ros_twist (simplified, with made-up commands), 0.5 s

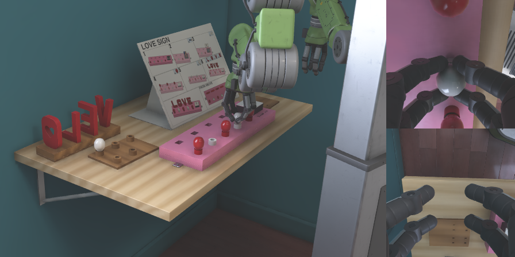R 405 -408 175, 0 0 -100, -35 94 0, 30, tips 18 -23 146, 18 23 147, -18 23 146, -18 -23 147. L 415 -64 72, 0 1 -100, -97 -25 0, 4, tips 20 9 146, 18 -11 147, -18 -8 146, -18 10 146. Base. Camera -723 1114 732, 69 -60 -40, -64 -76 4

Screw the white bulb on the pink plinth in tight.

right_twist: {linear: {x: 0.000, y: 0.000, z: 0.000}, angular: {x: 0.00, y: 0.00, z: 0.00}}
right_gripper: {position: 0.030}
right_thumb: {thumb_x: 0.000, thumb_y: 0.000, thumb_z: 0.000}
right_index: {index_x: 0.000, index_y: 0.000, index_z: 0.000}
right_middle: {middle_x: 0.000, middle_y: 0.000, middle_z: 0.000}
right_ring: {ring_x: 0.000, ring_y: 0.000, ring_z: 0.000}
left_twist: {linear: {x: -0.001, y: 0.000, z: 0.000}, angular: {x: 0.00, y: 0.00, z: -0.29}}
left_gripper: {position: 0.000}
left_thumb: {thumb_x: 0.002, thumb_y: -0.002, thumb_z: 0.000}
left_index: {index_x: 0.000, index_y: 0.000, index_z: 0.000}
left_middle: {middle_x: -0.002, middle_y: 0.002, middle_z: -0.002}
left_ring: {ring_x: 0.000, ring_y: 0.000, ring_z: 0.000}
cmd_vel: {linear: {x: 0.000, y: 0.000}, angular: {z: 0.000}}
